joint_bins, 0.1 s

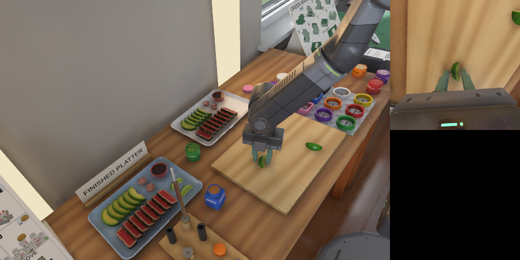R joints -22 45 96 0 40 96, 507 114 32, -1 0 -100, -96 -28 1, 30. Torso joints 465. Base. Camera 245 641 693, 53 -52 -67, -77 -63 -12

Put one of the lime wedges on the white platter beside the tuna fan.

128 128 128 128 128 128 62 128 128 128 128
